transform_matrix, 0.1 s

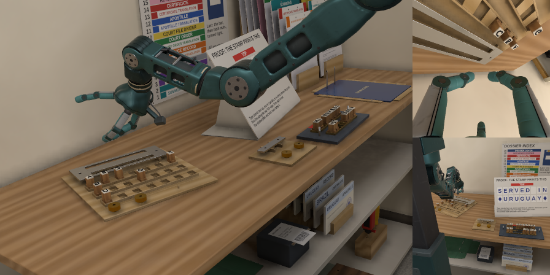R 723 147 117, 55 40 -73, 6 86 51, 91, tips 0 -24 152, 20 12 152, -99 57 134. Base. Camera -237 947 519, 59 -74 -34, -80 -60 -8
matrix: -0.833 0.058 0.551 0.723 0.322 0.860 0.396 0.147 -0.451 0.507 -0.735 0.117; gripper: 0.091; thumb: 0.000 -0.024 0.152; index: 0.020 0.012 0.152; middle: -0.099 0.057 0.134
base: 0.000 0.000 0.000

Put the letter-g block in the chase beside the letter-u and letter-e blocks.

matrix: -0.904 -0.199 0.379 0.696 -0.025 0.909 0.417 0.198 -0.427 0.367 -0.826 0.098; thumb: 0.000 -0.023 0.152; index: 0.021 0.011 0.152
